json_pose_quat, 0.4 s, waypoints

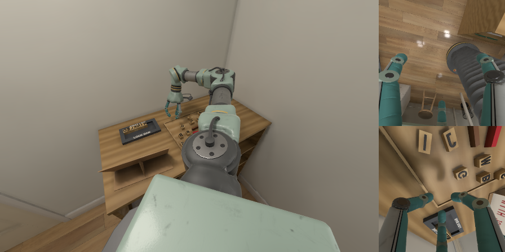R 308 -656 925, 5 26 -96, 11 96 26, 41, tips 0 -28 146, 25 15 147, -25 14 147. L 423 160 1089, 0 0 -100, 0 -100 0, 142, tips 0 82 147, 71 -41 147, -71 -41 147. Base. Head -74 43. Camera 47 -82 1414, 20 -70 -68, -96 -27 0
{"right": {"position": [0.308, -0.656, 0.925], "rotation": [0.017, 0.058, 0.989, 0.132], "gripper": 0.041, "thumb": [0.000, -0.028, 0.146], "index": [0.025, 0.015, 0.147], "middle": [-0.025, 0.014, 0.147]}, "left": {"position": [0.423, 0.160, 1.089], "rotation": [0.001, -1.000, 0.000, 0.001], "gripper": 0.142, "thumb": [0.000, 0.082, 0.147], "index": [0.071, -0.041, 0.147], "middle": [-0.071, -0.041, 0.147]}, "base": [0.000, 0.000, 0.000], "head": [-1.292, 0.751]}

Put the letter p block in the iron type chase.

{"right": {"position": [0.181, -0.716, 0.926], "rotation": [-0.086, 0.200, 0.966, 0.136], "thumb": [0.000, -0.027, 0.146], "middle": [-0.024, 0.014, 0.146]}, "left": {"position": [0.423, 0.160, 1.088], "rotation": [0.000, -1.000, 0.000, 0.000]}}
